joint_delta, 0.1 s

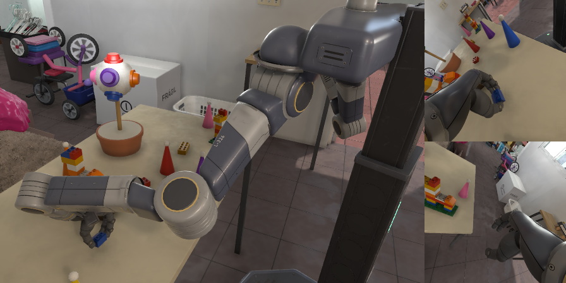R joints 86 29 -49 123 36 -101 -4, 374 -389 953, 0 0 -100, 98 -18 0, 50, tips 15 14 125, 24 79 125, 6 79 125, -10 40 66, -21 39 60. L joints 84 62 -83 54 99 -91 -109, 369 490 798, 1 0 -100, -22 98 0, 26, tips 15 -25 124, 24 -67 125, 6 -66 125, -10 -40 60, -21 -40 54. Torso joints 574. Base. Camera -206 799 1422, 53 -69 -49, -77 -63 5

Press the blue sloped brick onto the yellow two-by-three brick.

R500500500499500500500501t500500500i500500500m500499500r500500499l500500500 L539478502633481534648485t502479494i499509497m500512496r500499498l500499498
